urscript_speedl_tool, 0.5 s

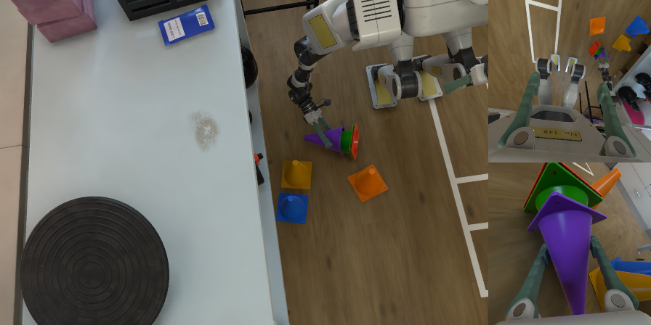R 108 2030 789, 51 49 -71, -26 -70 -67, 84. L 475 1299 656, -5 96 28, -99 -1 -15, 124. Camera 2087, -13 94 32, 99 14 0

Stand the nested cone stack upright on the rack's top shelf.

speedl(in_tool([0.002, -0.001, 0.001, -0.02, 0.02, 0.02]), a=5) # right
rq_move(89) # right
speedl(in_tool([0.000, 0.000, 0.000, 0.00, 0.00, 0.00]), a=5) # left
rq_move(0) # left
